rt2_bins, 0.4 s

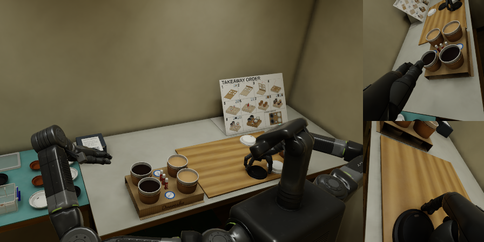R 410 -341 33, 0 0 -100, 72 69 0, 85, tips 15 -4 124, 23 96 127, 6 97 126, -10 40 66, -21 39 60. L 501 398 220, 0 0 -100, -43 90 0, 30, tips 56 -104 75, 26 -143 96, 4 -153 102, -18 -145 97, -40 -123 85. Base. Camera -311 611 933, 70 -49 -51, -54 -84 7

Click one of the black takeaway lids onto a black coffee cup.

0 128 128 128 128 128 128 120 128 141 128 127 120 128 128 115 128 128 128 128 128 128 128 128 128 128 128 128 128 177 128 128 128 128 128 128 128 128 128 128 128 128 128 128 128 128 128 128
